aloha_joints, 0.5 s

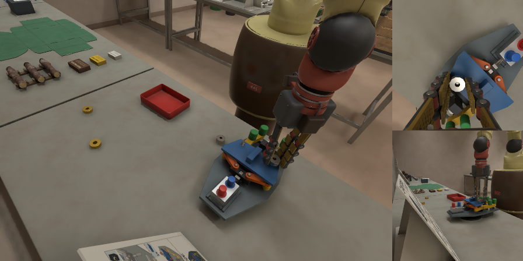R joints -22 22 36 91 0 31 -20, 539 211 120, 0 0 -100, 68 -73 0, 28. Torso joints 273. Base. Camera 927 225 504, -60 -39 -70, -61 79 8
[-0.390, 0.389, 0.624, 1.589, 0.002, 0.533, -0.357, 0.21, 0.273, 0.000, 0.000, 0.000]

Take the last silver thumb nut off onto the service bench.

[-0.390, 0.386, 0.625, 1.589, 0.001, 0.537, -1.377, 0.13, 0.273, 0.000, 0.000, 0.000]
